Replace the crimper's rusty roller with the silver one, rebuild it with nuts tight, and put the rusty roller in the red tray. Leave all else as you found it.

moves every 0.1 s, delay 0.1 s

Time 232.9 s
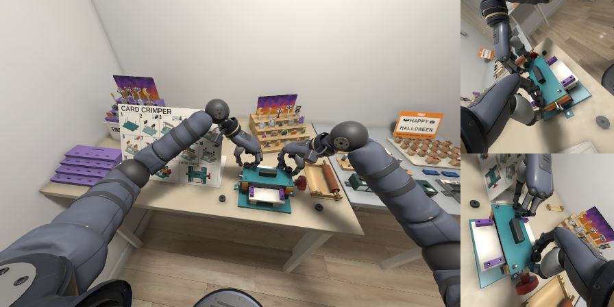C542 R552602343501600499427501568028t515525624i523567625m506568625r490540563l479540557e611588271 L515602349499600500400499494028t514475624i524431625m506433624r491460562l479461556e425587320

R502499500500444500500t500503500i500500501m500499501r500500503 L500500499500444500500t501499501i500502500m500500501r499500503l500500503
R501499500501443500500t500505500i500498501m500496501l500500502 L500500500500443499500t501494500i500505500m500504501
R500500500500443501500i500497500e472477533 L499500500500443499500
R500500500500461501500t500501500i500499500m500499500 L499500499500460500500i500501500m500501500
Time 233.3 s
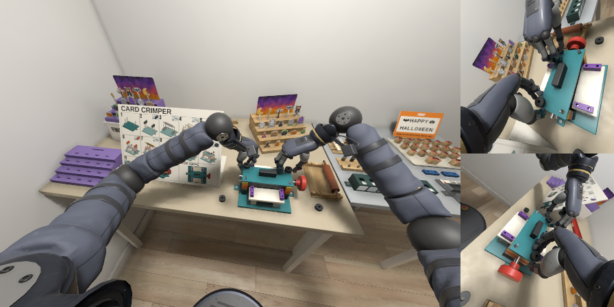C542 R552602343500600500401500489025t515527624i523567626m506566626r490540566l478539559e602580283 L515602349500600500439500421023t515472625i524434625m506434626r490460566l478461559e429590320

R500499501500484500500t500507498i500497499m500498498r500500499l501500499 L500499500500484500500t501490497i499504499m500504498r500499499l501500499
R500500500t501516495i499493498m500494497r500500497l501500497e500495502 L501500500500497501500t502481493i499508497m500508496r500500497l501500497
Rt502524492i499489497m499490496 Lt503477492i498510497m500509496
Rr500500497l501500497 Lt504476492i498511497m500508497r500500497l501500497
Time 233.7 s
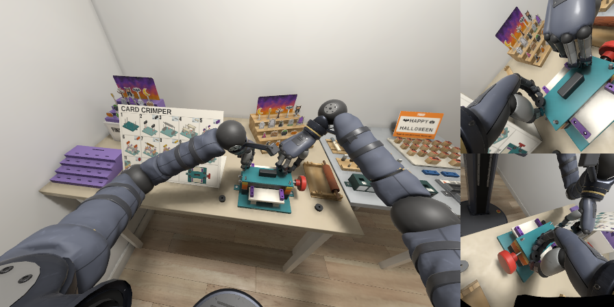C542 R552602343500600500406500465018t516530624i523562624m506564624r490540564l479539558e600577286 L514602348500600500461500408017t514469624i524436625m506438624r490460564l479461558e432590321

R499499500500502500500t502523492i499492498m499490497r500500497 L501499500500502500500t504477492r500500497
R498500500501521499500l500500498 L501499501499520500500i499510497l500500498
R498500500501544499500m500490496r500500497l500500498 L501500501499544500500t504480493i499508497m499505497r500500497l500500498
R498500500500556500500t500522492m500491496l500500498 L501500501500556500500t503484495i499506498m500503499l500500498
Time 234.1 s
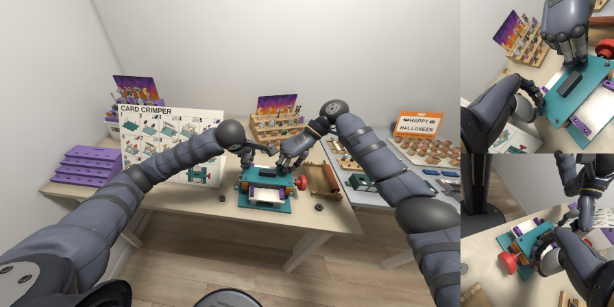C542 R552602343501600500401501486016t517530624i523561624m505562624r491540561l479539555e606581280 L515602348500600499442499418016t514469624i523437625m506439624r490460561l479461555e427589320

R499500500500558501500t500520493i499494498m500493497r500501497l500501498 L501500501500557500500t503488497i499504499m500501500r500499497l500499498
R498500500501557500500t500518494i500496499l500501498e516515475 L501499501500556499500t503487496i500506498m500502499l500499498
R498500501501556500500t500517495m500494498e500524485 L502500500500557499500t502487496
R499500501500557501500t500508498i500498499m500497499e490524495 L502500500500558499500t500494498i500503499m500501499
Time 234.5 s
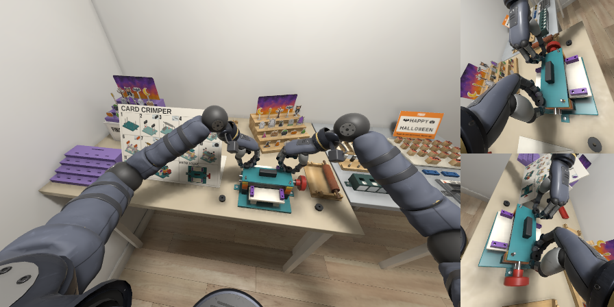C542 R552602343501600500425501566017t515530624i523561624m506563624r491541558l479540552e612588270 L515602349499600500401499490017t515469624i524435625m506438624r490460558l478460552e426585322

R499500501500558500500t501500500i499500500m500499500r500499501l500499501 L502499499499558500500t499500500i499500500m500500501r500501501l500501501
R499500501501544500500t501499500i499502500m500501500 L501499499500544500500t499501500i499498500m500498500
R500500501501520500500t502498500i500503500m500502500 L500499499500520500500t500502500i499497500m500497500
R500500499500489499500t501497499i500504500m500504499 L499500499500489500500t500503500i500496500m500495500
